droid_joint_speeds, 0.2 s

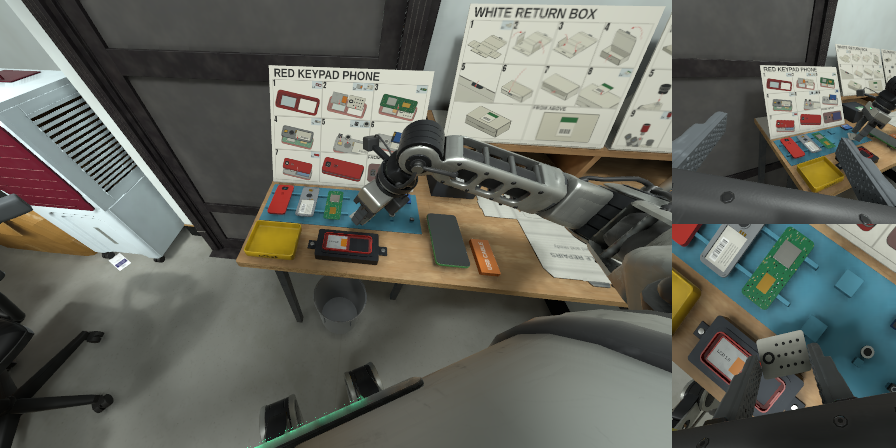R joints 43 57 -49 125 -121 84 32, 417 -201 873, 33 17 -93, 42 -91 -2, 47. L joints 7 37 30 117 -74 73 -47, 428 281 1085, 59 -80 -7, -80 -58 -13, 110. Torso joints 378. Base. Camera 113 -25 1246, 61 -21 -77, -33 -95 0

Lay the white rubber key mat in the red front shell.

[0.01, -0.18, -0.04, 0.19, -0.27, 0.40, 0.91, 0.60, 0.00, 0.00, 0.00, 0.00, 0.00, 0.00, 0.00, 0.00, 0.000, 0.000, 0.000, 0.00]
